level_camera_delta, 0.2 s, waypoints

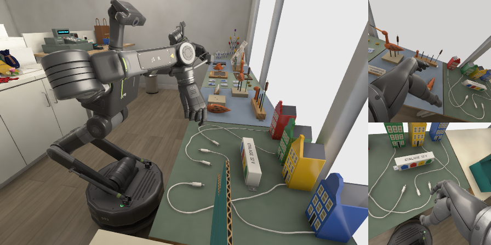R 42 300 596, -4 91 41, 45 39 -80, 45, tips 15 5 123, 15 86 121, 6 44 74, -10 40 66, -22 39 60. L 93 173 1049, 19 59 -79, -96 -5 -26, 96, tips 15 12 123, 21 -106 124, 4 -106 125, -13 -107 122, -28 -104 102. Base. Camera 456, 0 48 88, 100 -1 0

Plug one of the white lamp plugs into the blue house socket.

R525534501492415506475t501519483i502484487m500500500r500500500l500500500 L499500501500500500500 B500500500
